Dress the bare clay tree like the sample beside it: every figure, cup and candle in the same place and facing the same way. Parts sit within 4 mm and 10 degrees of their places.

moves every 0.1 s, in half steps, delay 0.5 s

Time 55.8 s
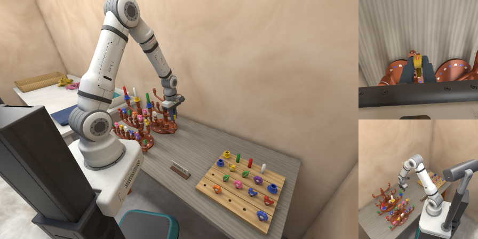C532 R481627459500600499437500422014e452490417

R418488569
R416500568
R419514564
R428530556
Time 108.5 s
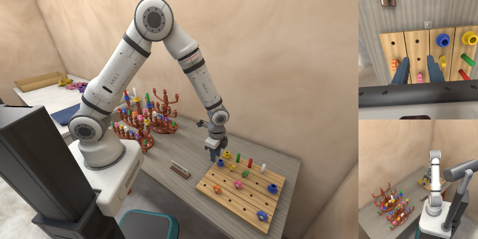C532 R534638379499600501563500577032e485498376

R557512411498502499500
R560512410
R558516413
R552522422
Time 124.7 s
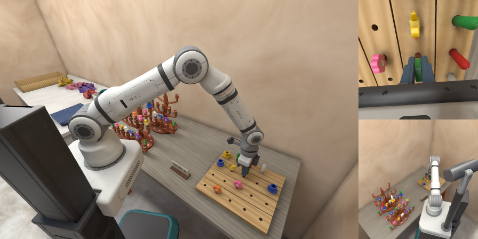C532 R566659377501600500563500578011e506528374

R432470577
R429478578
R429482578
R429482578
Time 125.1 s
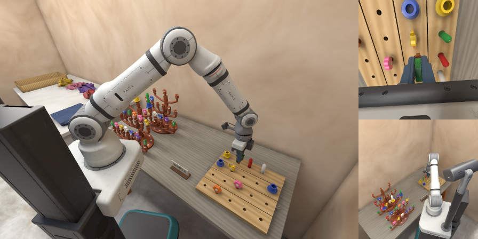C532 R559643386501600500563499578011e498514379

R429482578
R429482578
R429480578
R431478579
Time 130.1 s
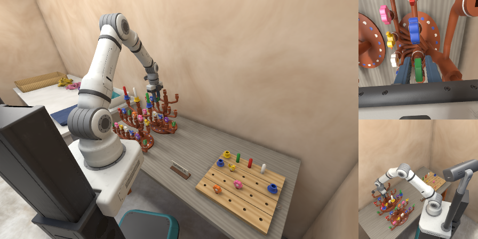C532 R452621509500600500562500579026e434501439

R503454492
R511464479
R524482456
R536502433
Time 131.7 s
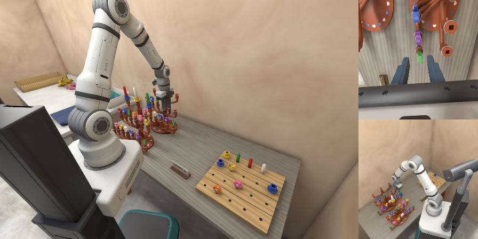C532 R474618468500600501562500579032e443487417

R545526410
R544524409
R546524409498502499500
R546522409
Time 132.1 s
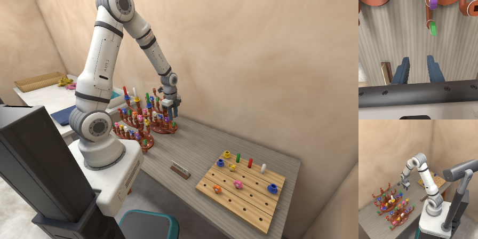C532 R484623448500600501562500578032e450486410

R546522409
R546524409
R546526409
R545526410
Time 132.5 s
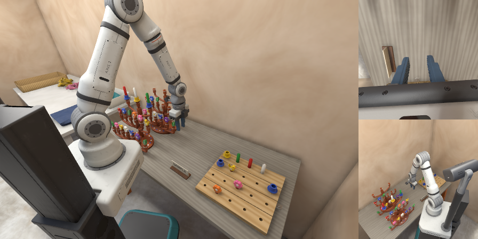C532 R495629428500600501563500578032e459487402

R545526410
R546526409498502499500
R548524410
R546522409
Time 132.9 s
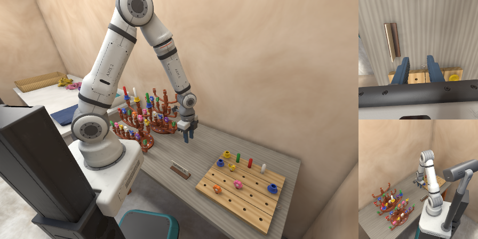C532 R505634408500600501563500578032e468489393

R546520409
R548520407
R546522413
R540526423
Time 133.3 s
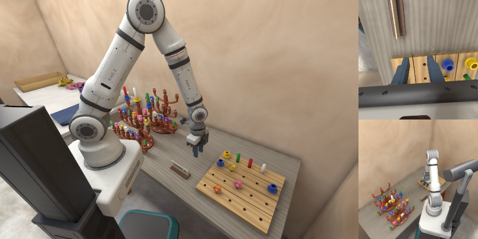C532 R515640388500600501564500577032e478494382

R528528445
R515526469
R508518488
R504508498
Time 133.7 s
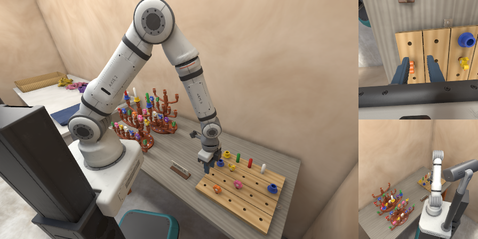C532 R525645368500600501564499577032e486499370

hold
hold
R497516501
R499534502
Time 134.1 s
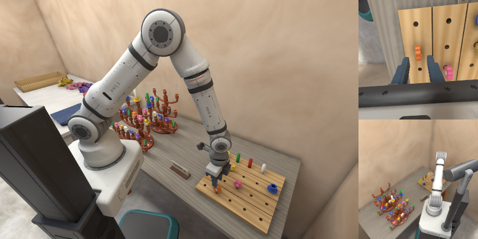C532 R530650358500600501564500577032e491506361

R500548500
R500552500
R500542500
R502528501
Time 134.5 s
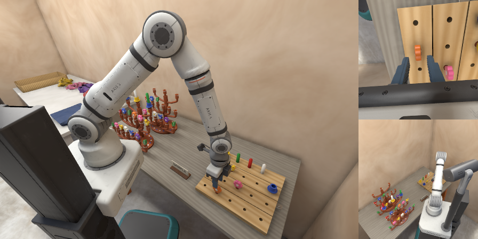C532 R530651358500600500564500577032e492506361

R500512500
hold
hold
R500500500498500499468
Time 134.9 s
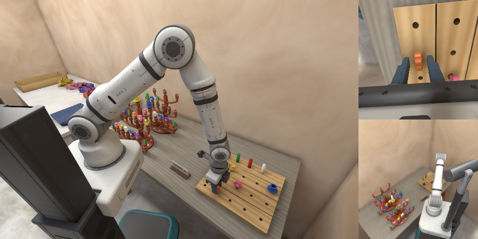C532 R530662358500600500564500577032e498514361

hold
hold
hold
hold
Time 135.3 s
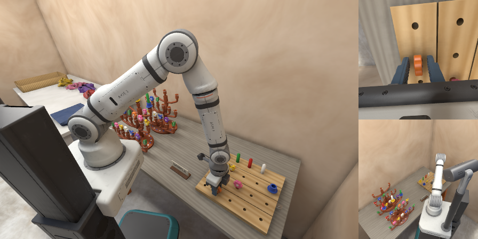C532 R530664358500600500564500577032e500517360

hold
R500496500
R500478500
R498458503
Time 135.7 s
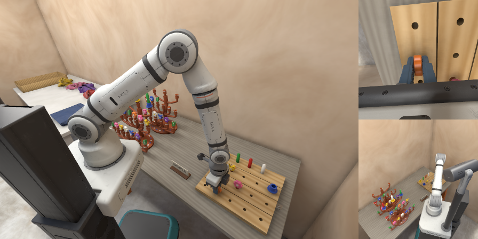C532 R530664358501600500564500577013e500516361

R491448518
R482448536
R470458562
R462466582
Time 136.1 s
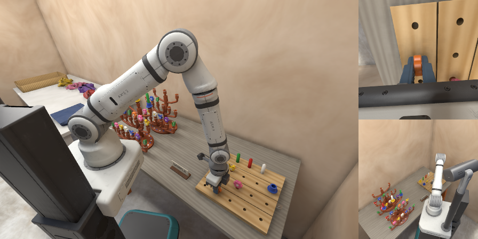C532 R530663358500600500564500577012e500516361

R458472592
R457474594502498501500
R456474591
R457470589
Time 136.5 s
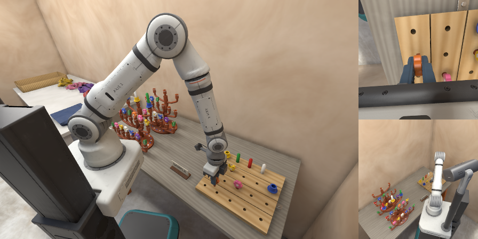C532 R527653363501600500564500577012e494508364

R457468589
R456466591
R458466592502500501500
R459468590
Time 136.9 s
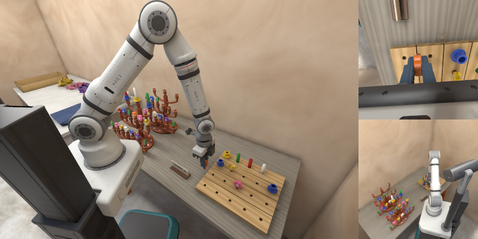C532 R518646383501600499563500578012e487500377

R457470589
R458470592
R458470592502498501500
R458468592
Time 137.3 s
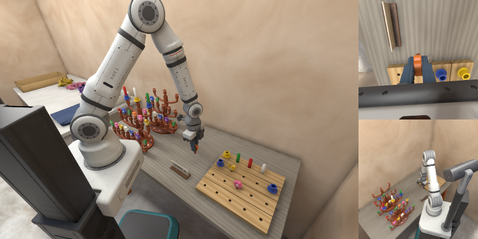C532 R509639403501600499563500578012e477494390

R457468589
R457468589
R459468590
R459468590
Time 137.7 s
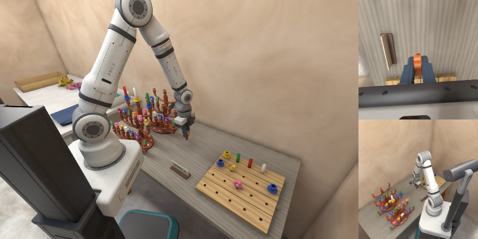C532 R499633423501600499563500578012e466490400

R458470592
R458470592
R458472592
R459472590502498501500
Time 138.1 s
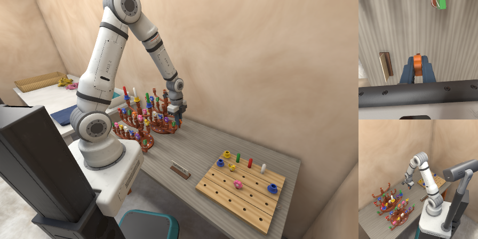C532 R490626442501600499562500578012e456487407

R457468589
R457466589
R457464589
R458466587
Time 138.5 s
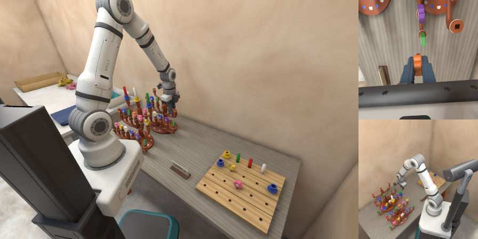C532 R480619462501600499562500578012e448487413

R463474581
R468484569
R480500546
R490512522
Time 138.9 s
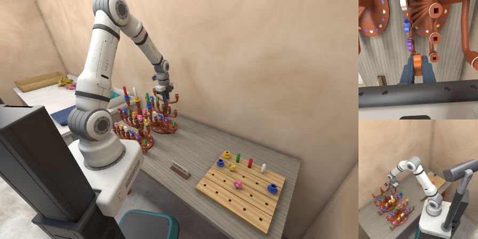C532 R471612482500600500562500579012e442488420

R496510507
hold
hold
hold
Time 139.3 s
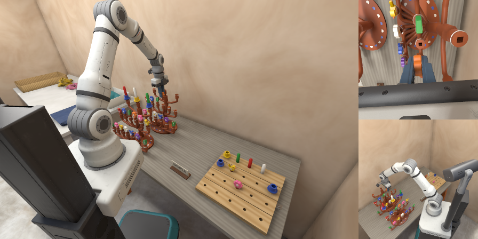C532 R463607499500600500562500579012e438492427

hold
hold
R502512501
R502524501
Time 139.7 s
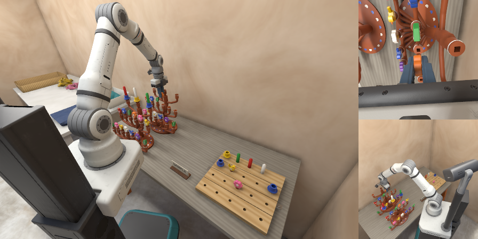C532 R462609500500600500562500579012e438494429

R502528501
R501526498
R499526497
R500526500
R500526500
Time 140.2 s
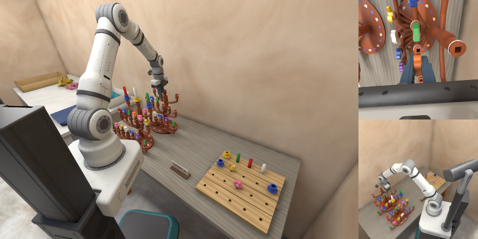C532 R462611500500600500562500579012e438494430

R500524500
R500514500
hold
hold
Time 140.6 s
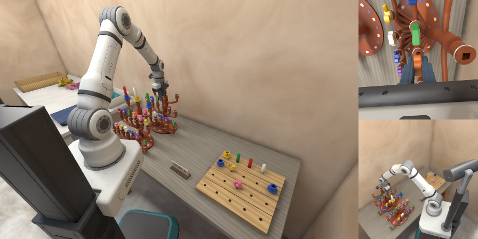C532 R463617500500600500562500579012e439497433

R500500500500500500515
hold
hold
hold
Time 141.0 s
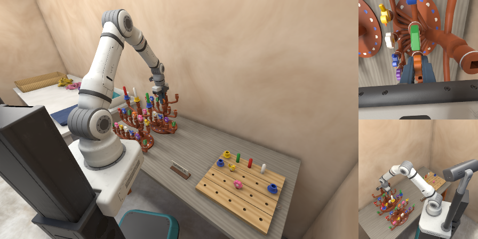C532 R463621500500600500562500579012e440499435

hold
hold
R501482498
R501450498
R505438492
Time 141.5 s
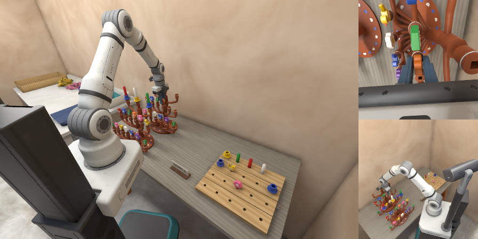C532 R463621500500600500562500579022e440499435

R512454477
R528482456
R544504435
R553520420
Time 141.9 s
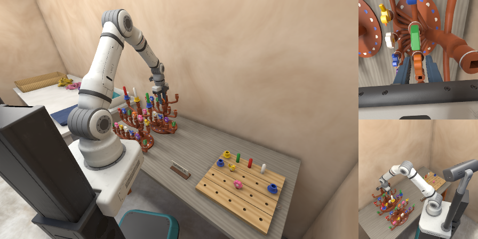C532 R463620500500600500562500579027e439498434

R557528415
R558530413500500500505
R557528411
R558524409
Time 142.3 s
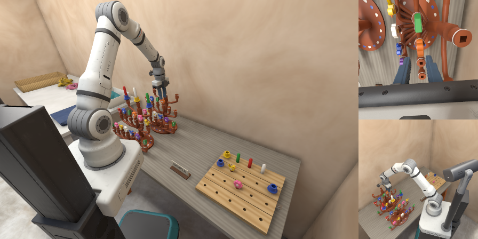C532 R466610495500600500562500579027e439492427

R560522410498502499500
R559522412
R559522412
R559522412
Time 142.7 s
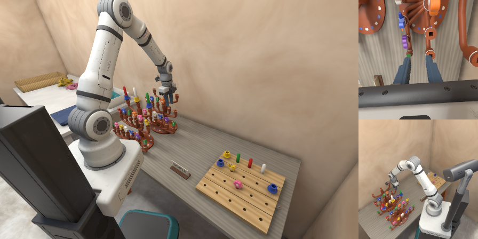C532 R478616477500600500562500579027e446490420

R559524412
R559526412
R559526412
R557524411498502499500
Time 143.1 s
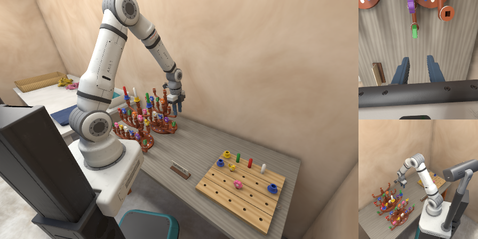C532 R491621458500600500562500578032e453489413

R557522411
R559524412
R560524413
R559524412
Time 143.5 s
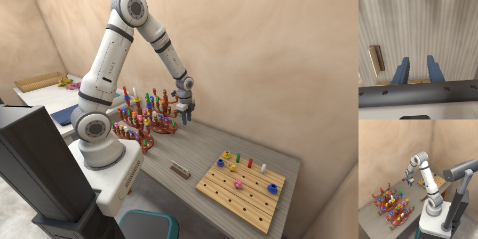C532 R504626438500600501562500578032e463490405

R559524412
R559526412
R559526412498502499500
R557526411
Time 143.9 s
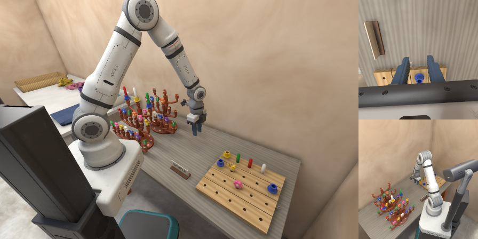C532 R517632419500600500563500578032e473493397

R559522412
R559520412
R559518412
R557522415
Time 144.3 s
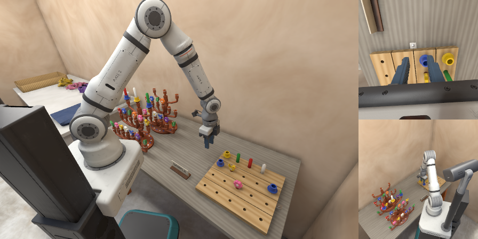C532 R530637399500600501563500578032e483498387

R551526424
R537528443
R520526468
R510520488
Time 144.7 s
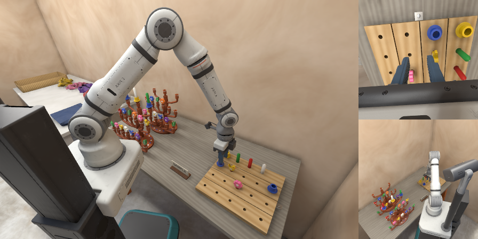C532 R543643380500600500564500577032e491505375

hold
hold
hold
hold
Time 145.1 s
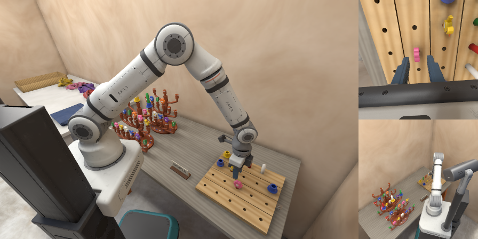C532 R553648364500600500564500577032e498513366

R497516501
R496536502
R497550501
R500552500
